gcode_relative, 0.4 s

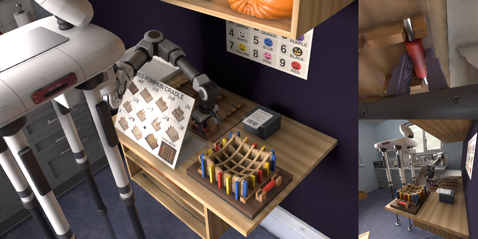R 541 -199 33, 1 24 -97, -100 6 0, 20. Base. Camera -325 -1027 1034, 52 59 -62, 68 -72 -11

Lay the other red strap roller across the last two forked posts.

G91 G1 X-0.2 Y-0.9 Z5.9 A0.0 B0.0 C0.0 S0.0
